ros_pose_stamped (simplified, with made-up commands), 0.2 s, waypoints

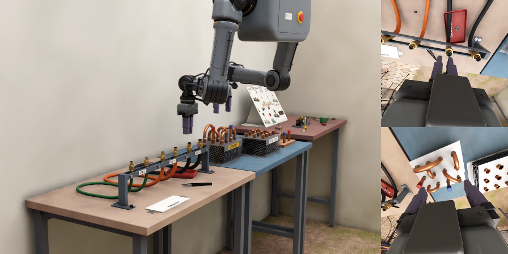R 476 -327 255, 0 0 -100, 0 -100 0, 94. L 334 124 217, 0 0 -100, 15 -99 0, 14. Base. Camera -1073 1828 592, 62 -76 -16, -77 -63 1
right_pose: {position: {x: 0.4757, y: -0.3268, z: 0.2547}, orientation: {x: -1.000, y: 0.000, z: 0.000, w: 0.000}}
right_gripper: {position: 0.0940}
left_pose: {position: {x: 0.3345, y: 0.1236, z: 0.2173}, orientation: {x: -0.997, y: -0.075, z: 0.001, w: 0.001}}
left_gripper: {position: 0.0140}
base: {forward: 0.0000, left: 0.0000, turn_left: 0.000}

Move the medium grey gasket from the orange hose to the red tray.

right_pose: {position: {x: 0.4756, y: -0.3270, z: 0.2543}, orientation: {x: -1.000, y: 0.000, z: 0.000, w: 0.000}}
left_pose: {position: {x: 0.3270, y: 0.1769, z: 0.2113}, orientation: {x: -0.997, y: -0.075, z: 0.001, w: 0.001}}
base: {forward: 0.0002, left: -0.0001, turn_left: 0.000}
